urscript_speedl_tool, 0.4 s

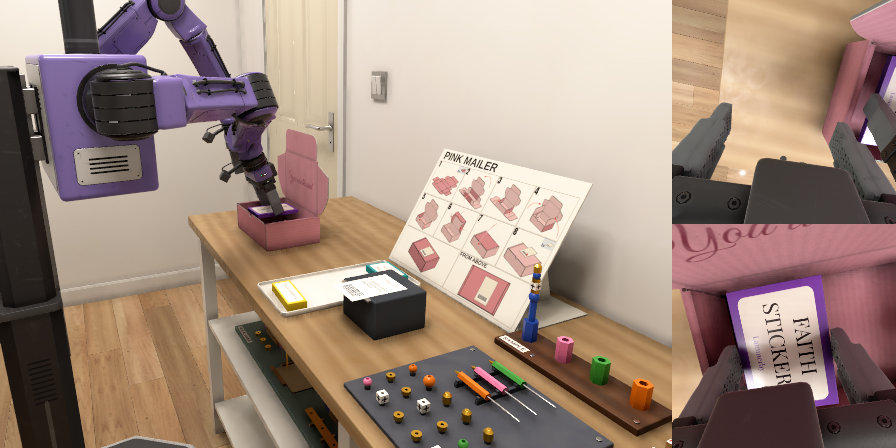R -181 399 1448, 30 94 16, 47 0 -88, 84. L -276 332 1579, 15 99 8, 47 0 -88, 94. Base. Camera 474, 0 30 95, 100 0 0

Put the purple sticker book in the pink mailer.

speedl(in_tool([-0.031, 0.000, 0.081, 0.00, 0.00, 0.00]), a=5) # right
rq_move(32) # right
speedl(in_tool([0.000, 0.000, 0.000, 0.00, 0.00, 0.00]), a=5) # left
rq_move(0) # left
set_base([0.000, 0.000, 0.000])
